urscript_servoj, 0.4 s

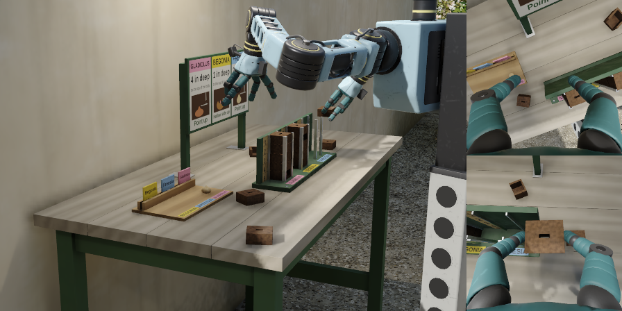R joints 72 54 -84 140 -135 75 -27, 418 -89 147, 52 24 -82, 42 -91 0, 51, tips 17 -33 132, 19 34 131, -19 77 124, -19 -77 124. L joints 108 103 -90 135 -88 93 -58, 355 370 238, 26 0 -97, 0 -100 0, 70, tips 18 43 131, 19 -43 131, -19 -92 115, -19 92 115. Torso joints 708. Base. Camera -868 1554 498, 71 -66 -24, -68 -73 0
servoj([1.2611, 0.9507, -1.4739, 2.4376, -2.3485, 1.3057, -0.4664]) # right
rq_move(138) # right
set_thumb([0.017, -0.033, 0.132]) # right
set_index([0.019, 0.034, 0.131]) # right
set_middle([-0.019, 0.077, 0.124]) # right
set_ring([-0.019, -0.077, 0.124]) # right
servoj([1.8889, 1.7975, -1.5693, 2.3646, -1.5385, 1.6170, -1.0042]) # left
rq_move(95) # left
set_thumb([0.018, 0.043, 0.131]) # left
set_index([0.019, -0.043, 0.131]) # left
set_middle([-0.019, -0.092, 0.115]) # left
set_ring([-0.019, 0.092, 0.115]) # left
set_torso([0.708])
set_base([0.000, 0.000, 0.0000])

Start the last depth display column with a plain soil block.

servoj([1.3758, 0.5159, -1.4308, 2.3074, -2.2101, 1.5908, -0.2495]) # right
rq_move(172) # right
set_thumb([0.018, -0.026, 0.130]) # right
set_index([0.019, 0.021, 0.129]) # right
set_ring([-0.019, -0.076, 0.124]) # right
servoj([1.8920, 1.7961, -1.5655, 2.3631, -1.5335, 1.6216, -1.0041]) # left
set_index([0.019, -0.043, 0.132]) # left
set_middle([-0.019, -0.091, 0.116]) # left
set_torso([0.707])
set_base([0.000, 0.000, -0.0001])
